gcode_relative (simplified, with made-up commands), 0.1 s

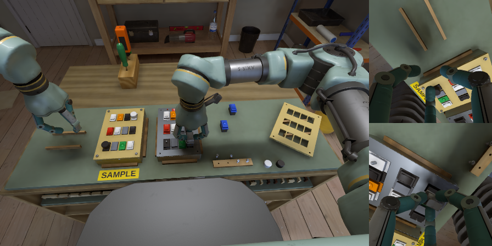R 419 -43 105, 6 0 -100, -100 1 -6, 18, tips 0 -15 145, 16 9 146, -16 9 146. L 446 325 148, 0 0 -100, 100 -1 0, 37, tips 0 27 146, 23 -14 147, -23 -14 147. Base. Head -4 52. Camera 101 -3 577, 61 -4 -79, -7 -100 0

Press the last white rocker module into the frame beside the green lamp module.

T1 G91 G1 X0.0 Y0.0 Z0.0 A0.0 B0.0 C0.0 S3.4
T2 G91 G1 X0.0 Y0.0 Z0.0 A0.0 B0.0 C0.0 S37.1
